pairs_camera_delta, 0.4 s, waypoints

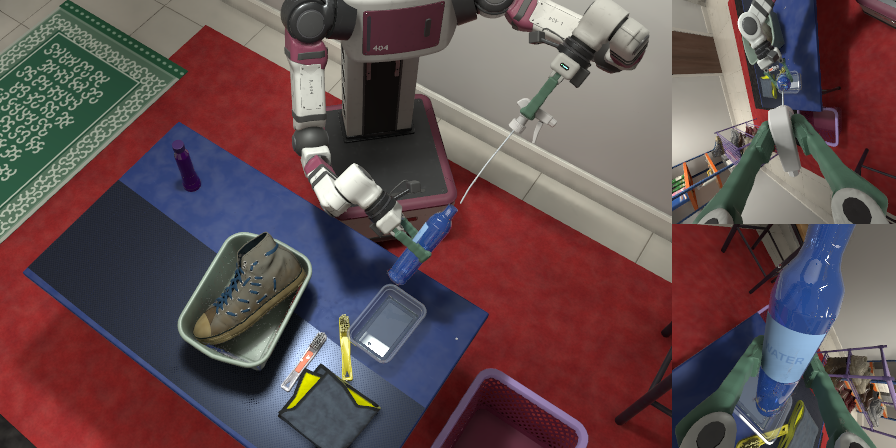R 189 54 1540, 71 67 22, -12 41 -90, 40. L 384 -225 1393, -53 75 40, 35 -24 91, 19. Camera 1570, -2 -50 -87

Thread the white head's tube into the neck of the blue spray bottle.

R: position x=+4 y=-5 z=-4 rotation rx=+0.0 ry=+0.1 rz=+0.0 grip=-8 | L: position x=-11 y=+6 z=+9 grip=-19
